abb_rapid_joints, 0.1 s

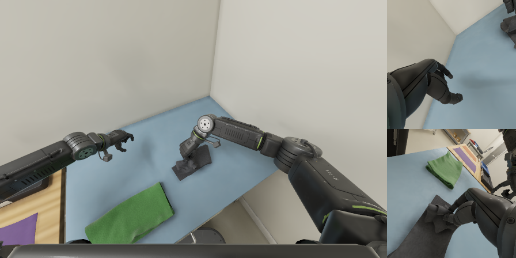R joints 58 22 -79 84 94 -69 -67, 430 22 262, 0 0 -100, -50 87 0, 0, tips 14 30 105, 15 44 106, 5 38 53, -9 36 47, -19 35 43. L joints 19 75 -41 115 52 -31 20, 477 297 306, 15 -7 -99, -89 42 -17, 28, tips 13 -12 105, 13 -67 105, 5 -36 63, -8 -34 56, -18 -33 50. Torso joints 781. Base. Head 0 50. Camera 131 2 833, 64 0 -77, 0 -100 0
T_ROB_R: MoveAbsJ [57.9,21.6,-78.5,84.2,94.3,-68.7,-67.1], vmax, fine, tool0;
T_ROB_R: g_MoveTo 0.0;
T_ROB_R: Set_thumb [14.1,30.5,105.2];
T_ROB_R: Set_index [15.0,43.7,105.8];
T_ROB_R: Set_middle [5.5,37.8,52.9];
T_ROB_R: Set_ring [-9.0,35.9,46.8];
T_ROB_R: Set_little [-18.6,35.4,42.8];
T_ROB_L: MoveAbsJ [18.7,74.9,-41.5,115.1,52.3,-31.4,20.0], vmax, fine, tool0;
T_ROB_L: g_MoveTo 27.5;
T_ROB_L: Set_thumb [12.7,-11.5,104.7];
T_ROB_L: Set_index [12.8,-67.0,105.0];
T_ROB_L: Set_middle [5.5,-36.3,62.6];
T_ROB_L: Set_ring [-8.2,-33.8,55.8];
T_ROB_L: Set_little [-17.6,-33.4,49.7];
Set_torso [781.4];
Set_base [0.0,0.0,0.0];
Set_head [0.0,50.1];

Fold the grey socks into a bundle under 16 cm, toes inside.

T_ROB_R: MoveAbsJ [55.3,18.5,-80.1,82.0,91.7,-66.0,-67.5], vmax, fine, tool0;
T_ROB_R: g_MoveTo 0.2;
T_ROB_R: Set_thumb [14.4,49.4,97.9];
T_ROB_R: Set_index [16.9,25.6,97.5];
T_ROB_R: Set_middle [5.5,37.6,53.1];
T_ROB_R: Set_ring [-9.2,36.1,46.5];
T_ROB_R: Set_little [-18.1,34.6,43.0];
T_ROB_L: g_MoveTo 27.6;
T_ROB_L: Set_thumb [12.7,-11.0,104.3];
T_ROB_L: Set_index [12.9,-67.1,104.8];
T_ROB_L: Set_middle [5.5,-36.3,62.7];
T_ROB_L: Set_ring [-8.2,-33.8,55.4];
T_ROB_L: Set_little [-18.2,-33.4,49.0];
Set_base [0.0,0.1,0.0];
